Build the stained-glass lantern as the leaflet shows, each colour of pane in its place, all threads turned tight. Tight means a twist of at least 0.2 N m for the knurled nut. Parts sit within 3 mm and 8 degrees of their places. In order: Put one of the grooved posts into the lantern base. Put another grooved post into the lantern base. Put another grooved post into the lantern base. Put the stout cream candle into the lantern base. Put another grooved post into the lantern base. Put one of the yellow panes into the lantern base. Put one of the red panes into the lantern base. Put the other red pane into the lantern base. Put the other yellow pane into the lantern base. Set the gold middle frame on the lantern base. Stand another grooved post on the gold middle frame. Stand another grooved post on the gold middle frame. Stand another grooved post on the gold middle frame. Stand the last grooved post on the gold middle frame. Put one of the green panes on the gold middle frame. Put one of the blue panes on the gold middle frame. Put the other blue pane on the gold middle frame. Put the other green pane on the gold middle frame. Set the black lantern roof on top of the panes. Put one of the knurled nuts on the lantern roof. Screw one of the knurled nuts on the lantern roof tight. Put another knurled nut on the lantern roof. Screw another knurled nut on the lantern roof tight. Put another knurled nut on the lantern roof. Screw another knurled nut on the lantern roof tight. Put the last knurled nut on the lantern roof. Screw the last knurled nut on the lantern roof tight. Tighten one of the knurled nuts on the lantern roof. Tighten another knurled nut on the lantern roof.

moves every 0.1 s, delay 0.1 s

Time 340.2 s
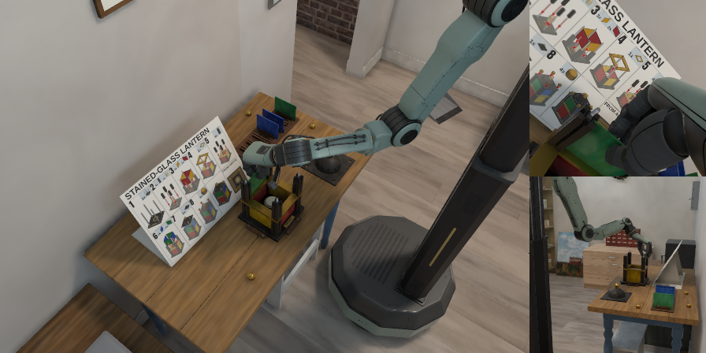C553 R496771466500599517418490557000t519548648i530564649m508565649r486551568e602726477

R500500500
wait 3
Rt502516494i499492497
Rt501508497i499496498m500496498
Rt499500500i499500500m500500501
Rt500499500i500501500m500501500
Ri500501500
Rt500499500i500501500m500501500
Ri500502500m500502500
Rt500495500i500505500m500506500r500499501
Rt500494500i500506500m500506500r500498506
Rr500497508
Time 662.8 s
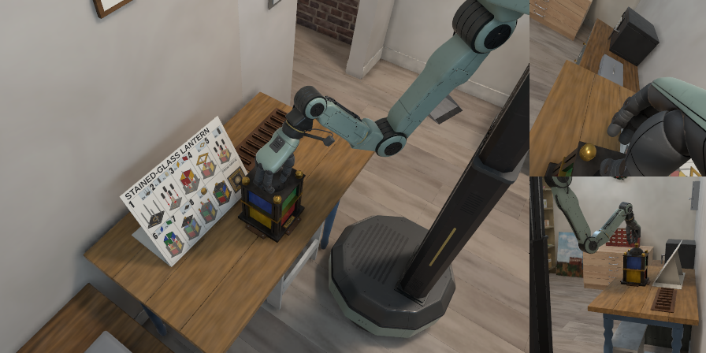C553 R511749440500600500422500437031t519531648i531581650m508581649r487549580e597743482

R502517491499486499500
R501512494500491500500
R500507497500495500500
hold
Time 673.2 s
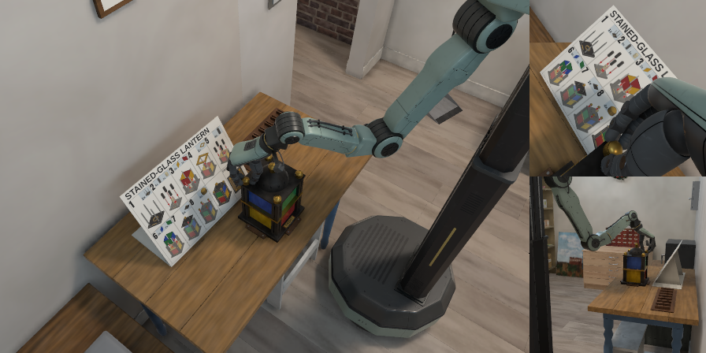C553 R488762454500600499402500520017t519536649i531571650m507574650r487548576e592740478

R499502501501517500500r500501497
R499502501500517500500r500501497
R500502502500517500500t507533489r500501497
R500502502501518500500r500501497
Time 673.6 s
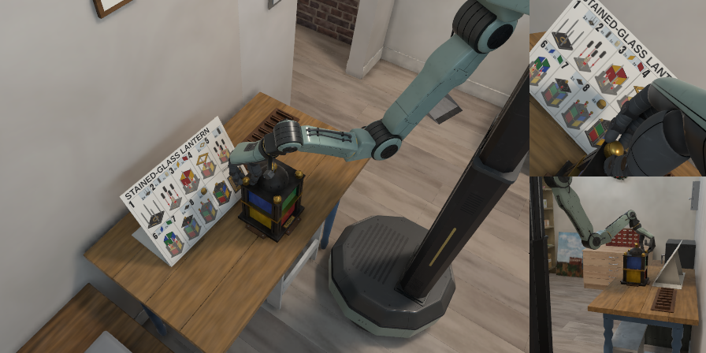C553 R488762453500600500410500543016t515537649i531569650m508574650r487549571e590739474

R500502503501518500500
R500502503500518500500t509532489r500501498
R500502504500518500500r500502499
R501502504501518500500
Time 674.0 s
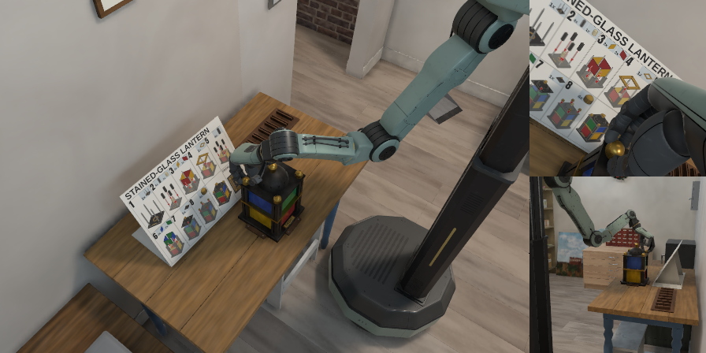C553 R488762453500600500424500565015t511538648i531568649m508575650r487550568e587736470

R501502504500518500500m499483493
R502502504500518499500
R502502504500517499500
R503502504500512499500
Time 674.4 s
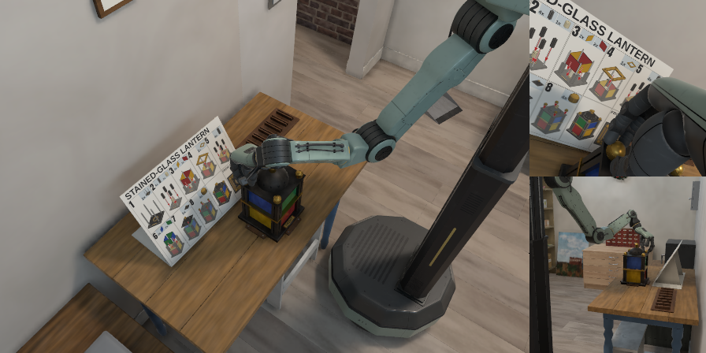C553 R487762453499600500443499582014t507539648i531567649m508577650r487552568e582731466

hold
R502501503
hold
R500500501500500500500
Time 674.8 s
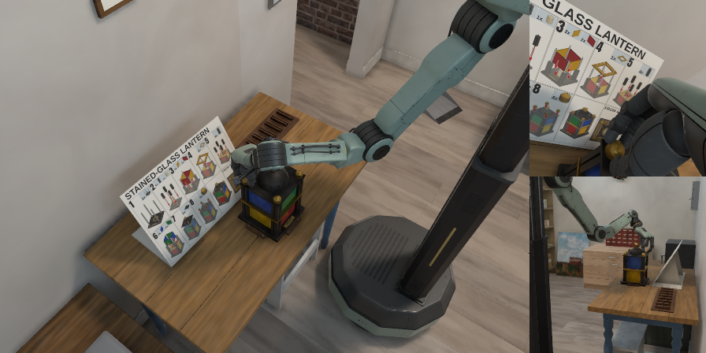C553 R487762453500600500451500587014t508539648i531568649m507575650r487552568e580730465

hold
hold
R500500501
R500500500500500500500
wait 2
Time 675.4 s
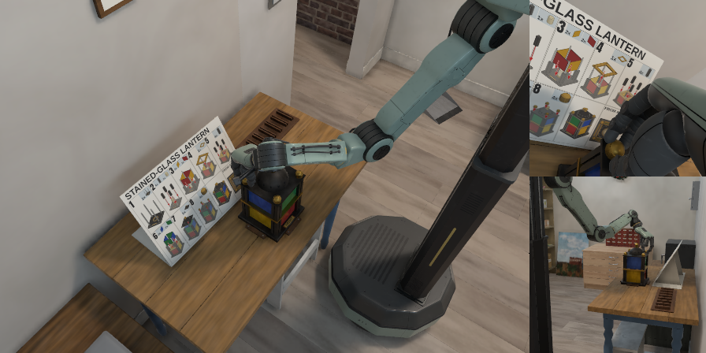C553 R487762453500600501450499587014t509539648i531569649m507575650r487552568e580730465

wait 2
Rt512527491i497491496m500486494
Rt511514496i499499499m501494497r500498505
Rt510498500i499508501m501503499r500497508
Rt509493501i500511501m501506500r500499506
Rt509492501i500510501m501506500r500499507
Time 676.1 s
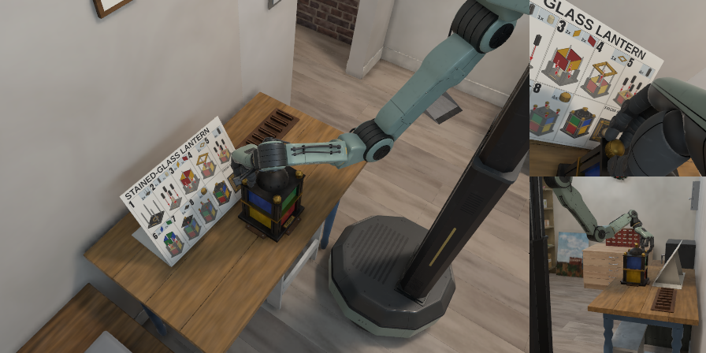C553 R488762453500600501450499587019t516538648i531575650m507577650r487549574e581730465

Ri500505500m501504500r500499505
Ri499501500m500501500
hold
Rt500499500i500499500m500499500
Rt499500500
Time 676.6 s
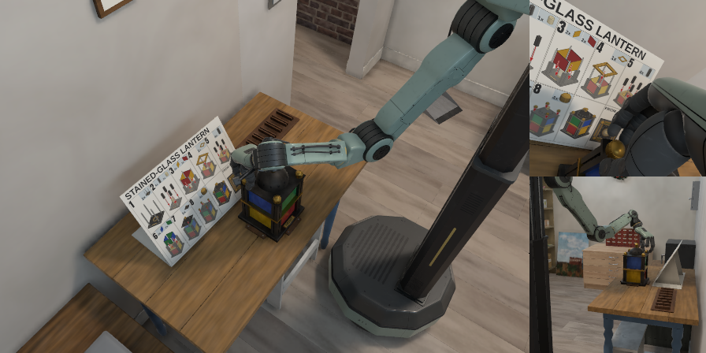C553 R487762453500600500450499587031t520531649i530581650m508581650r487548579e580730465

hold
Rt499501500
hold
R501498501
R501494502500501500500
R501488503500498500500
R501482503500492500500
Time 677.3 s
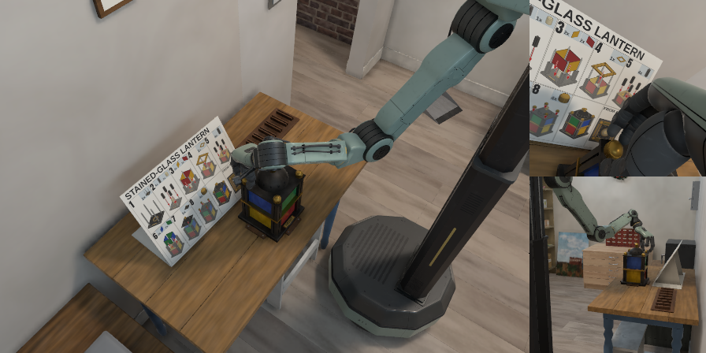C553 R488761453500600500451499587030t519532649i531581650m508581650r487548579e580729465

R500481505500487500500
R500484509500484500500
R499490514500483500500
R499495518500483500500
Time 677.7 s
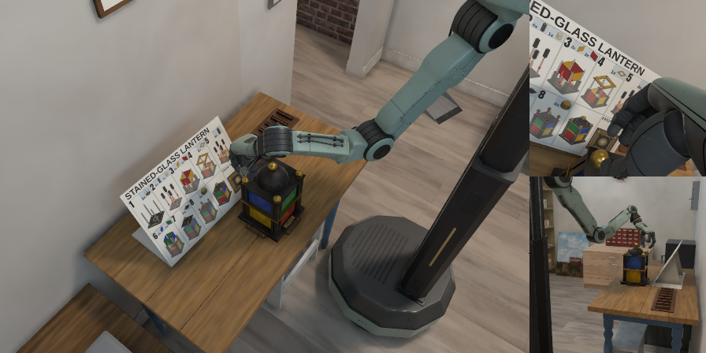C553 R488753456500600501436499577030t519532649i531581650m508581650r487548579e582732468

R500497521500483500500
R502498521500483500500
R504498519499483500500
R506498517499483500500
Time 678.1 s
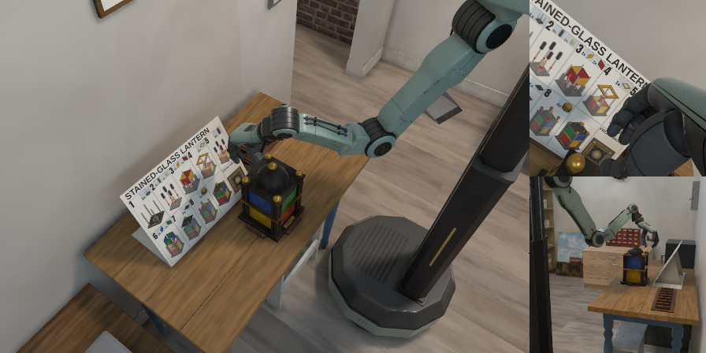C553 R488752465500600501418499557030t519532649i531581650m508581650r487548579e586736475

R509498516500483500500
R511498515500484500500
R512499513500484500500
R514498511500483500500
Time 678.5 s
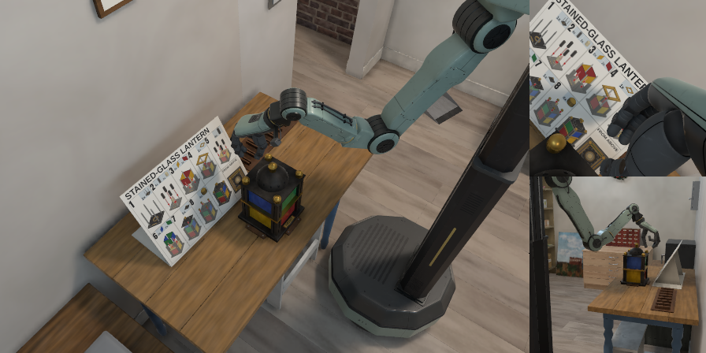C553 R491751472500600500406500534030t519532649i531581650m508581650r487548579e591741482

R517498510500483500500
R519498509500483499500
R519500507500483499500
R518503506499483500500
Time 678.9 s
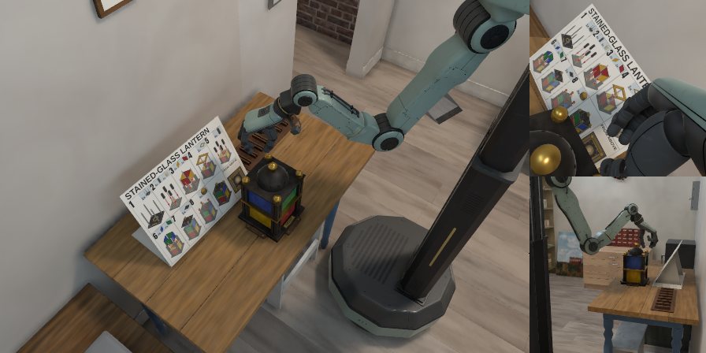C553 R499750476500600501400500508030t519532649i531581650m508581650r487548579e597744488

R514507504499484500500
R508511502500485499500
R504512501500487499500
R501510501500492500500
